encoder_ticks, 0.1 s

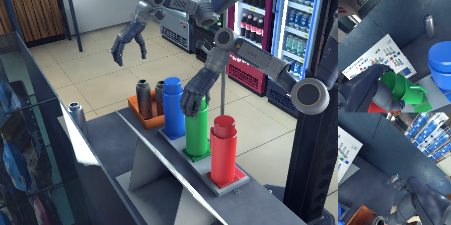R joints 58 53 -60 90 42 -77 11, 567 -325 303, 0 0 -100, 100 2 0, 79, tips 15 0 124, 21 94 125, 4 93 125, -12 94 122, -28 94 107. L joints 3 40 -69 91 2 -94 73, 464 -40 214, 0 -1 -100, -99 -13 0, 68, tips 15 -5 125, 22 -89 125, 3 -88 125, -13 -83 122, -27 -81 111. Torso joints 797. Base. Camera 955 801 844, -35 -75 -55, -89 46 -6
2703,2652,1369,3070,2523,1170,2171,79,15,0,124,21,94,125,4,93,125,-12,94,122,-28,94,107,2087,2506,1260,3087,2076,976,2876,68,15,-5,125,22,-89,125,3,-88,125,-13,-83,122,-27,-81,111,797,0,0,2048

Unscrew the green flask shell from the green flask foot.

2703,2652,1369,3071,2523,1170,2171,79,15,0,124,22,94,125,4,93,125,-12,94,122,-28,95,108,1965,2534,1333,2998,2050,842,3070,54,16,-28,123,21,-74,125,4,-81,124,-13,-83,122,-28,-85,109,796,0,0,2048
